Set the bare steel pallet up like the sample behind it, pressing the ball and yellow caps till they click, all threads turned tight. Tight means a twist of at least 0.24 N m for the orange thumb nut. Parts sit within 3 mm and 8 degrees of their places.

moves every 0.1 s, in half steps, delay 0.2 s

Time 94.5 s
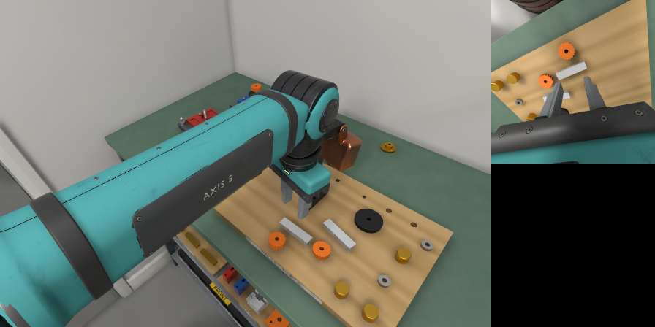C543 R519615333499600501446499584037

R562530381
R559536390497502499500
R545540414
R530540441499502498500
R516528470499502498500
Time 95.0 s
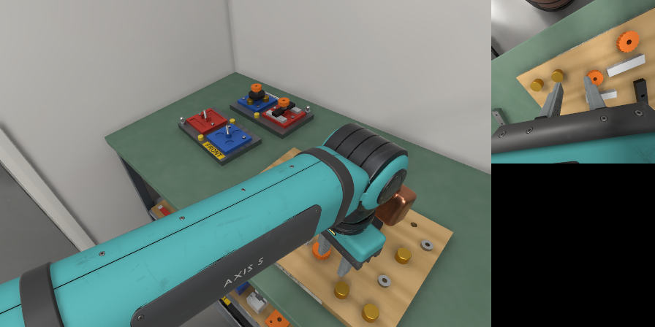C543 R531621310499600501447499585037

hold
hold
hold
hold
hold
hold
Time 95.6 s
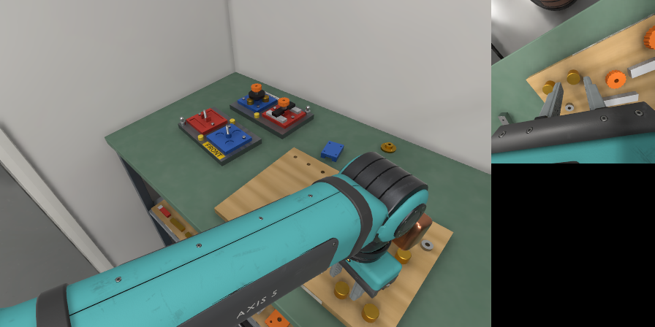C543 R534626305500600500448500586037

R496498501
hold
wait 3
R499512498
R499524498
R499530498
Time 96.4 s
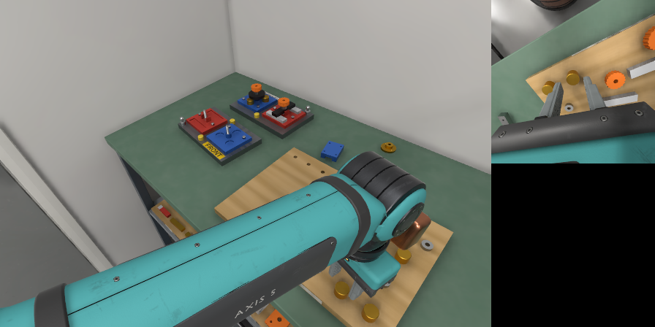C543 R534626305500600500448500586037

R497528499
R496522498
R497514499
R499506498
hold
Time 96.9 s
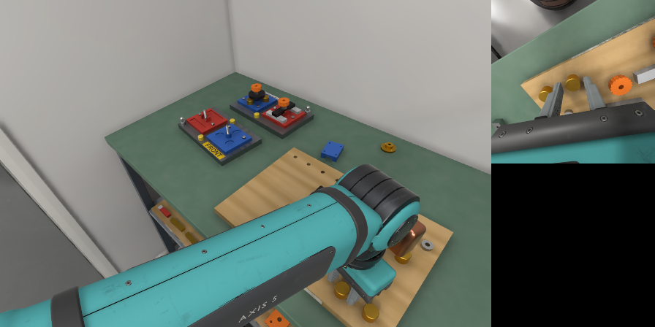C543 R534632305500600500448500586037

hold
R499498498500500500463
hold
hold
hold
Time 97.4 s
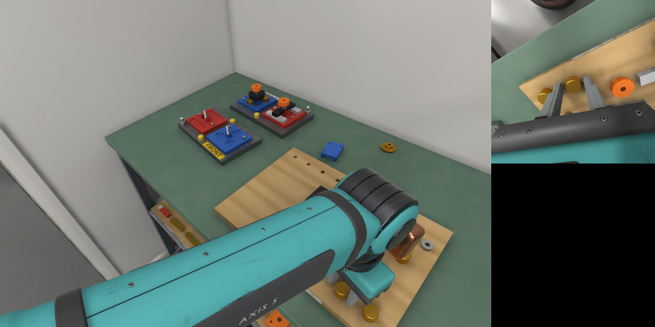C543 R534633305500600500448500586036

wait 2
R495482503
R492466513
R479446536
R465436562500502500500
R452436586500504500500
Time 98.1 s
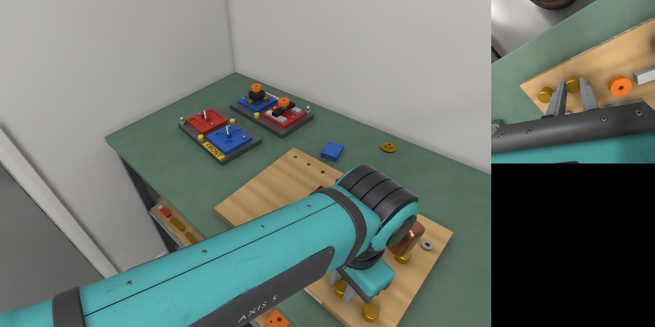C543 R533630306500600500448500586024

R444438603500506500500
R440444611500508500500
R438450615501508502500
R438454615
R436458616501506502500
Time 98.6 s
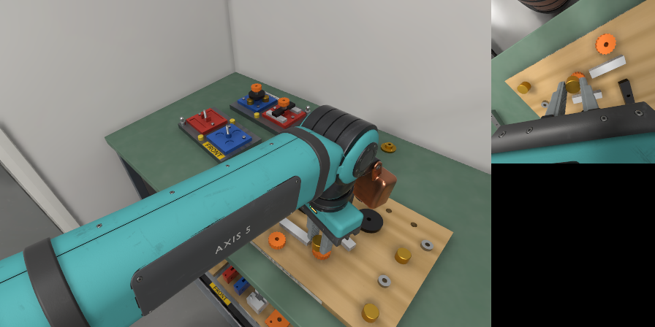C543 R523617326501600499452501588024

R437460617503506501500
R435464619503508501500
R435468619501508502500
R435470619500508500500
R435472619500506500500
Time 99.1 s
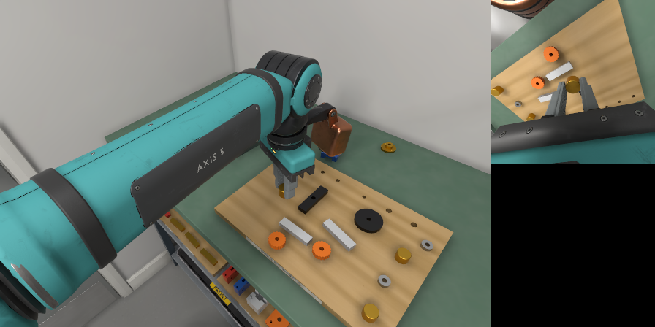C543 R509608351500600500456500590024

R436474620501506502500
R436478620501506502500
R436482620501506502500
R435486621501506502500
R434490620501508502500
